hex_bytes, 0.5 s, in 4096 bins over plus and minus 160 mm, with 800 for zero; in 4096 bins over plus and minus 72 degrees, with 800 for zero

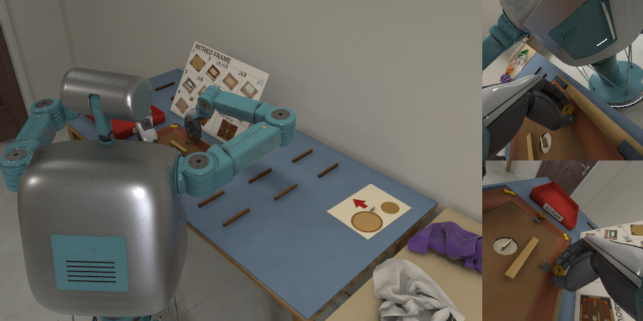R -166 922 1442, 1 100 0, -55 1 83, 22, tips 15 28 124, 24 65 126, 6 66 125. L -310 922 1307, 0 100 0, -56 0 83, 22, tips 16 -28 125, 24 -66 126, 6 -65 125. Base. Camera 973, 0 58 81, 100 0 0

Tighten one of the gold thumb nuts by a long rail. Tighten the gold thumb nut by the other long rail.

7F78007F68057FE2BBBC980080080080080080080080E7FF8027FD8058027F42BABD17FB8117F47FD7EA7FF800800800800800800
